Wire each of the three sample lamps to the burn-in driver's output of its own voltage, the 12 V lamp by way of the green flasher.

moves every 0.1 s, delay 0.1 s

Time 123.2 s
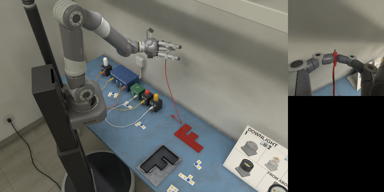C545 R539691536598511517519470407005t500483657i530624657m500511659r470626656e426611477

R473535530497497505500
R472535529497497505500
R472535528498497505500
R471536527498497505500
R470536527497496504500
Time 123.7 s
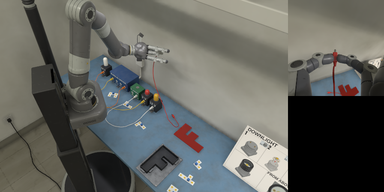C545 R525709551596519521527468409005t500483657i530624657m500511659r470626656e434613488

R469535526497496504500
R468536524497497505500
R467536522497497505500
R466535521497497505500
R465535520497497505500
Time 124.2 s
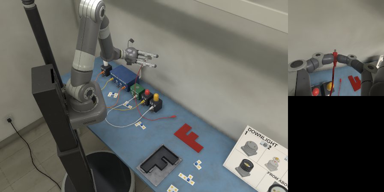C545 R507729566592529526535465413005t500483657i530624657m500511659r470626656e442620505

R464536517497497505500
R463536515498496505500
R463536512498496505500
R462536508497497504500
R461536506497497504500
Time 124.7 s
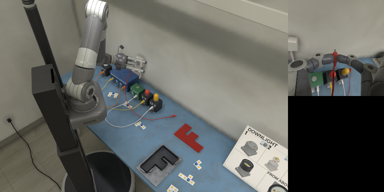C545 R487750575588538529543465417005t500483657i530624657m500511659r470626656e443631524

R461536504497497505500
R462537501497497505500
R462537499498497504500e490528529
R462538498498497504500
R464540497497497505500
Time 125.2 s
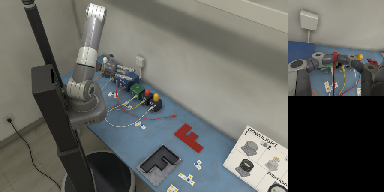C545 R465771577583546532550464421005t500483657i530624657m500511659r470626656e437645541

R466541498497497505500
R468542500497497505500e488536524
R472544506497497505500e492540522
R476546511497497504500e494540520
R481546517498497504500e497541517
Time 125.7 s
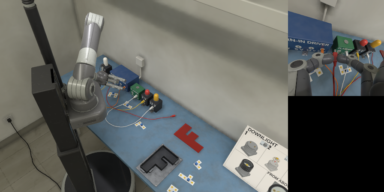C545 R446797579577555533557465426005t500483657i530624657m500511659r470626656e428670558

R485544522498497505500e502539513
R494537522498498504500e507532509
R501529521499498503500e510525506
R505520517
R507513513500499502500
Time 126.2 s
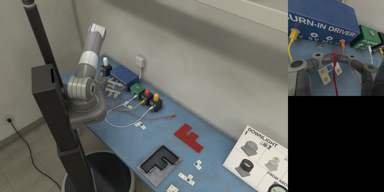C545 R441817590573559534561465429005t500483657i530624657m500511659r470626656e430685563

R507507509
R505504505
hold
hold
hold
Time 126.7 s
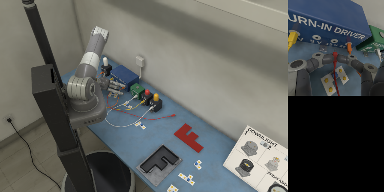C545 R444821594572560534562466430005t500483657i530624657m500511659r470626656e432689563

hold
hold
R502500503
R505500506
R506500507500499500500
